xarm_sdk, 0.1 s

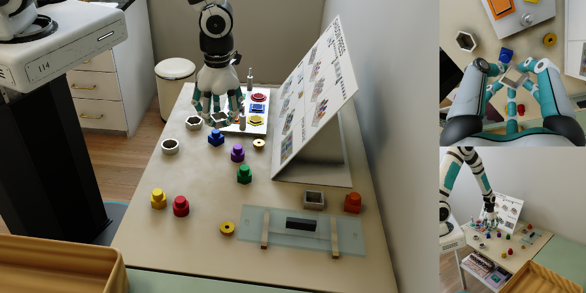R 437 198 882, 0 0 -100, 59 -81 0, 38, tips 0 -29 146, 29 -10 147, 15 22 146, -17 19 146, -26 -7 145. Base. Camera 834 -488 1418, -39 68 -62, 87 49 -1
arm.set_servo_cartesian([436.6, 197.9, 881.9, 180.0, -0.1, 35.8])
arm.set_gripper_position(204)
arm.move_thumb(0.0, -28.6, 146.2)
arm.move_index(28.9, -9.7, 146.7)
arm.move_middle(15.4, 22.0, 146.1)
arm.move_ring(-16.7, 19.2, 145.6)
arm.move_little(-25.7, -6.6, 145.2)
base.move(0.0, 0.0, 0.0)

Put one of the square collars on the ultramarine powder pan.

arm.set_servo_cartesian([439.1, 248.7, 899.9, 179.9, 0.0, 27.8])
arm.set_gripper_position(123)
arm.move_thumb(0.0, -18.4, 141.2)
arm.move_index(12.2, -4.4, 139.1)
arm.move_middle(7.8, 9.4, 140.0)
arm.move_ring(-3.8, 15.2, 140.6)
arm.move_little(-14.8, -11.5, 141.1)
base.move(-0.2, 0.2, 0.0)
